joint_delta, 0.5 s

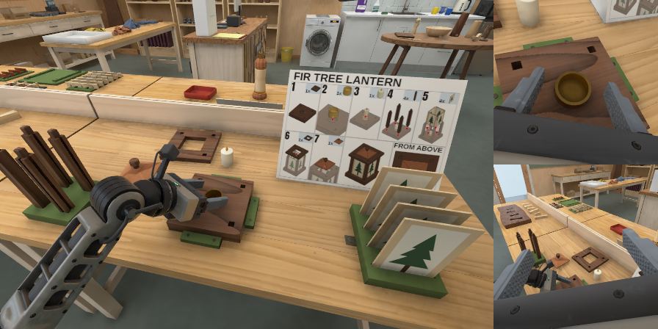R joints 71 41 -15 139 -105 76 25, 354 -80 454, 63 77 -11, 77 -61 19, 110. L joints 8 28 -16 125 -143 66 -3, 467 129 63, 67 -48 -57, -58 -81 0, 74. Torso joints 405. Base. Camera 125 9 438, 77 8 -64, 10 -100 0

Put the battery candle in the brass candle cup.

R499500500500500500500500 L598487493438520535506490
